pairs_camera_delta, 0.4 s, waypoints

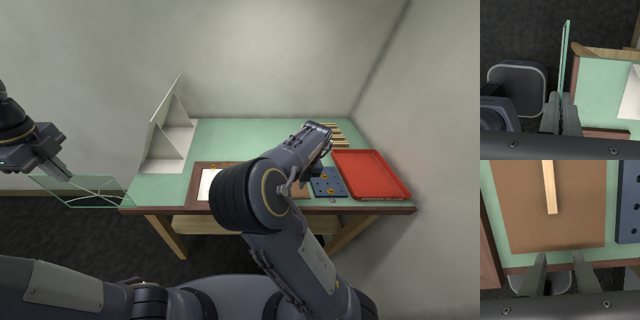R 198 90 634, 0 69 72, 100 0 0, 32. L -435 39 435, 0 70 72, 0 -72 70, 2. Base. Head 0 46. Camera 1451, 0 -69 -72

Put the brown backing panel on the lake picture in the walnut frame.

L: position x=+0 y=+0 z=+0 rotation rx=+0.5 ry=+0.5 rz=+0.4 grip=-2 | base forward=+70 left=-2 turn_left=-0.1 | head pan=+0.1 tilt=+0.0
